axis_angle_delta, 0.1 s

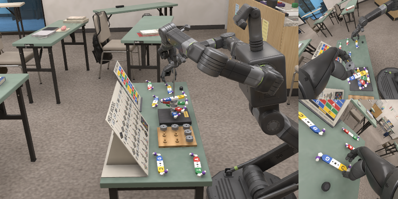R 466 -466 55, 0 0 -100, 100 0 0, 38, tips 15 20 125, 24 73 125, 6 73 125, -10 40 66, -21 39 60. L 462 -29 326, -29 -11 -95, -36 93 0, 27, tips 15 -25 124, 24 -67 125, 6 -67 125, -10 -42 56, -22 -41 51. Base. Camera 553 1537 821, 2 -91 -41, -100 -1 -3

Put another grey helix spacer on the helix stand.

right position: 0.0 0.0 0.0; gripper: 3.9; thumb: 0.0 0.0 0.0; index: 0.0 0.0 0.0; middle: 0.0 0.0 0.0; ring: 0.0 0.0 0.0; little: 0.0 0.0 -0.1
left position: 0.0 0.0 0.0; rotation: 0.15 0.14 0.98 0.3; gripper: 1.2; thumb: 0.3 -2.2 -0.6; index: -0.2 1.2 -0.4; middle: -0.1 1.0 -0.4; ring: -0.1 -0.1 0.0; little: 0.0 -0.1 0.0
base: 0.0 0.0 0.0
